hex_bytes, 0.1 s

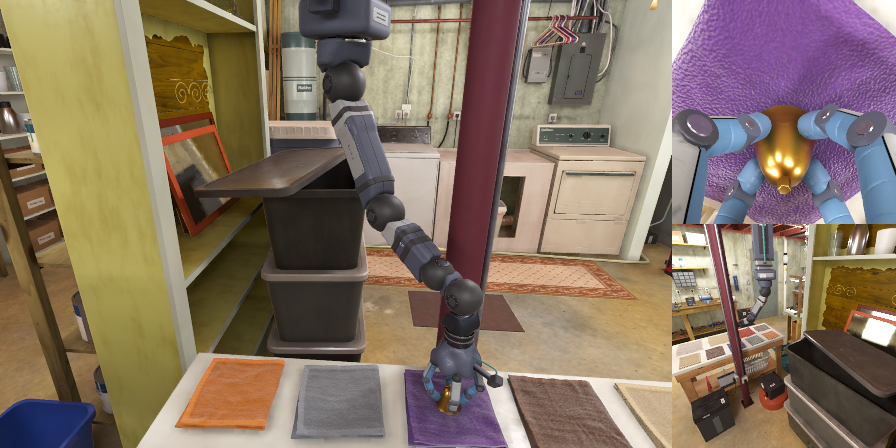R 250 642 636, 0 100 0, -98 0 22, 35, tips 0 -23 146, 24 0 146, 0 28 147, -28 0 146. Base. Camera 677, 0 35 94, 100 0 0

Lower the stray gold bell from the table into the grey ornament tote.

8027FE7B7800800800DD1800800800800800800800800800800800800800800800
